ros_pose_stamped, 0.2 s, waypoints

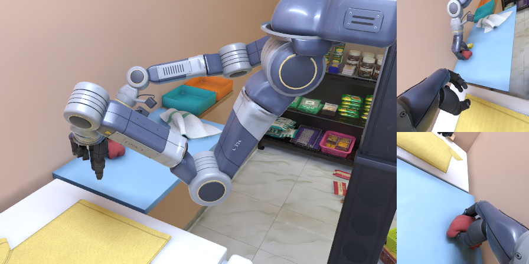R 603 125 16, 1 4 -100, 33 94 4, 15, tips 15 27 125, 24 56 126, 7 57 126, -9 41 65, -21 40 58. L 453 340 123, 0 0 -100, -70 71 0, 25, tips 15 -27 124, 24 -67 125, 6 -67 126, -10 -40 66, -22 -39 59. Base. Camera -77 908 615, 39 -80 -46, -89 -46 5
right_pose: {position: {x: 0.6026, y: 0.1250, z: 0.0157}, orientation: {x: 0.166, y: 0.986, z: 0.018, w: 0.002}}
right_gripper: {position: 0.0147}
right_thumb: {thumb_x: 0.0151, thumb_y: 0.0272, thumb_z: 0.1246}
right_index: {index_x: 0.0242, index_y: 0.0564, index_z: 0.1260}
right_middle: {middle_x: 0.0067, middle_y: 0.0573, middle_z: 0.1258}
right_ring: {ring_x: -0.0095, ring_y: 0.0406, ring_z: 0.0646}
right_little: {little_x: -0.0209, little_y: 0.0395, little_z: 0.0584}
left_pose: {position: {x: 0.4529, y: 0.3397, z: 0.1226}, orientation: {x: -0.379, y: 0.925, z: 0.000, w: 0.002}}
left_gripper: {position: 0.0246}
left_thumb: {thumb_x: 0.0151, thumb_y: -0.0273, thumb_z: 0.1240}
left_index: {index_x: 0.0240, index_y: -0.0668, index_z: 0.1250}
left_middle: {middle_x: 0.0062, middle_y: -0.0669, middle_z: 0.1257}
left_ring: {ring_x: -0.0098, ring_y: -0.0401, ring_z: 0.0657}
left_little: {little_x: -0.0216, little_y: -0.0394, little_z: 0.0591}
base: {forward: 0.0000, left: 0.0000, turn_left: 0.000}

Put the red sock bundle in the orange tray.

right_pose: {position: {x: 0.6021, y: 0.1241, z: 0.0241}, orientation: {x: 0.167, y: 0.986, z: 0.018, w: 0.001}}
right_gripper: {position: 0.0000}
right_thumb: {thumb_x: 0.0150, thumb_y: 0.0292, thumb_z: 0.1244}
right_index: {index_x: 0.0235, index_y: 0.0541, index_z: 0.1253}
right_middle: {middle_x: 0.0065, middle_y: 0.0563, middle_z: 0.1250}
right_ring: {ring_x: -0.0095, ring_y: 0.0406, ring_z: 0.0648}
right_little: {little_x: -0.0206, little_y: 0.0396, little_z: 0.0585}
left_pose: {position: {x: 0.4531, y: 0.3395, z: 0.1225}, orientation: {x: -0.379, y: 0.925, z: 0.000, w: 0.002}}
left_thumb: {thumb_x: 0.0150, thumb_y: -0.0266, thumb_z: 0.1240}
left_ring: {ring_x: -0.0099, ring_y: -0.0402, ring_z: 0.0649}
left_little: {little_x: -0.0212, little_y: -0.0395, little_z: 0.0587}
base: {forward: -0.0001, left: -0.0002, turn_left: 0.000}
